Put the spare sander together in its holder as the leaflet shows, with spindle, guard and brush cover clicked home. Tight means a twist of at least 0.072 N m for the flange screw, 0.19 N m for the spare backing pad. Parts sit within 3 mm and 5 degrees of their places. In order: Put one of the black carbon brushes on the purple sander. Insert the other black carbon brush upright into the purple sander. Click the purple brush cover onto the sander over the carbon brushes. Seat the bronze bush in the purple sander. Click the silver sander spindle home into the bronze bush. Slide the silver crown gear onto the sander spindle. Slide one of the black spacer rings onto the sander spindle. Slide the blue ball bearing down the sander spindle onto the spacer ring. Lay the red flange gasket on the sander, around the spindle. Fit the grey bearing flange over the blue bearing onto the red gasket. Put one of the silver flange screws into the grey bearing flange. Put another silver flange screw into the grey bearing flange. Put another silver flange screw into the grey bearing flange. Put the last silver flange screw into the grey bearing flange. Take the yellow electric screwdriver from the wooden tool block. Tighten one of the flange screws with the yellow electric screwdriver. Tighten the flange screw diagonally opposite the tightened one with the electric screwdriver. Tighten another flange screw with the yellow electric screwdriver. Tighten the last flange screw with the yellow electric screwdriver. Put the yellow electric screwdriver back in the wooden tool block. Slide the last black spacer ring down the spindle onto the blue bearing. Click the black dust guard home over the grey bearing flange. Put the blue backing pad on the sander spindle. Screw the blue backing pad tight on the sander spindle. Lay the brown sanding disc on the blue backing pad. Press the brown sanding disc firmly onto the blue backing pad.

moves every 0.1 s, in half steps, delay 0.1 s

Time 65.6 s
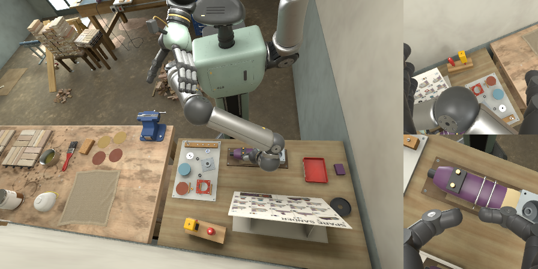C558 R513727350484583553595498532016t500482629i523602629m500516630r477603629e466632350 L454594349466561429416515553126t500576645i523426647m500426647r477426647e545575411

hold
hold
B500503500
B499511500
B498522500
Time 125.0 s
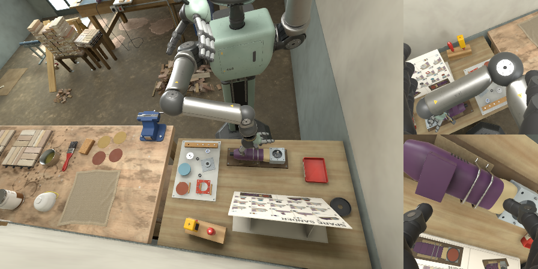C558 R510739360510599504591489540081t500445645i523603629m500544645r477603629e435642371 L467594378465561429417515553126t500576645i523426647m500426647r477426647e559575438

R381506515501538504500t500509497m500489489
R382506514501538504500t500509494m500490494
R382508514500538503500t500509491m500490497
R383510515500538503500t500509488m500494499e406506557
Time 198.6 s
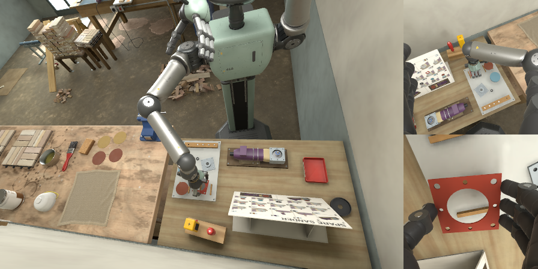C558 R445753320501600501526499597072t500451645i523541647m500541647r477541647e408653379 L466594378465561429417515553126t500576645i523426647m500426647r477426647e559575438

R618468513500496500500
R615472518500494500500
R617474523e573476479
R618476527500496500500e580474480
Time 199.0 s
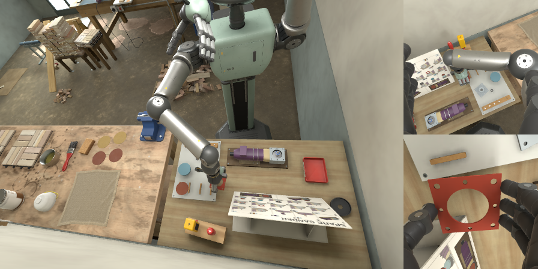C558 R470747323501600501523499597072t500451645i523541647m500541647r477541647e420650374 L467594377465561429417515553126t500576645i523426647m500426647r477426647e559575438

R615478530500494500500e576484484
R619478534501494499500e578488487
R616482537501494499500e585480492
R613484540500494500500e586482496
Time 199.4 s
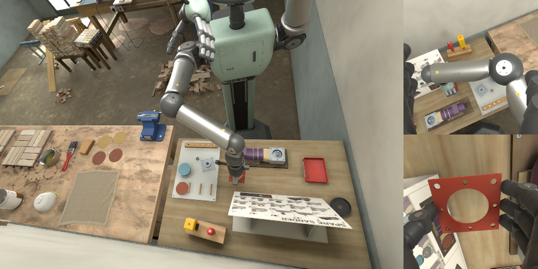C558 R495742330501600502519498598072t500451645i523541647m500541647r477541647e436645370 L467594378465561429416515553126t500576645i523426647m500426647r477426647e559575439

R610484542e581494499
R611486547499496499500e583500502
R609490549500494500500
R610492554e590490515
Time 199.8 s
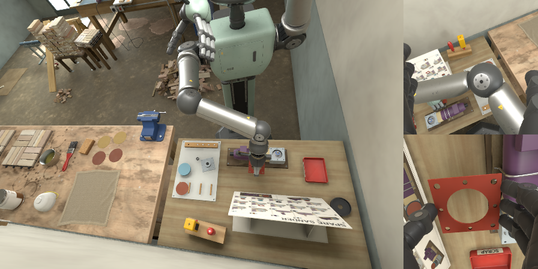C558 R516740338500600502516498599072t500451645i523541647m500541647r477541647e454643370 L467594378465561429416515553126t500576645i523426647m500426647r477426647e559575439

R608496558500496500500e590488520
R601498559499496499500
R587504556
R568512546500498500500
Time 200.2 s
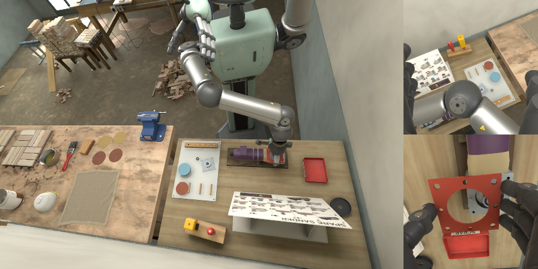C558 R542739352500600502513498599072t500451645i523541647m500541647r477541647e474641374 L467594378465561429416515553126t500576645i523426647m500426647r477426647e559575439

R544518533
R525518521
R510510507
hold
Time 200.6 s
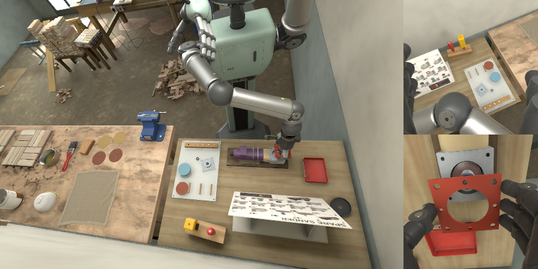C558 R550743357500600502512498599072t500451645i523541647m500541647r477541647e484645377 L467594378465561429416514553126t500576645i523426647m500426647r477426647e559575438

R497500503
hold
R497500503
R484506504
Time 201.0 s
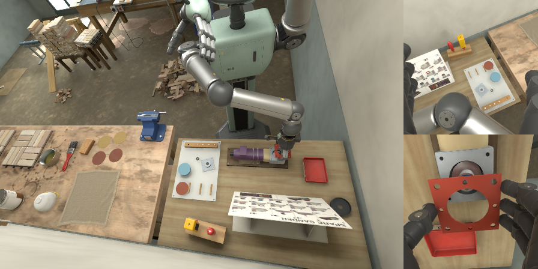C558 R550743357500600502512498599072t500451645i523541647m500541647r477541647e484645377 L467594378465561429416515553126t500576645i523426647m500426647r477426647e559575438

R470512506501498499500
R472516505
R480518505
R491518505
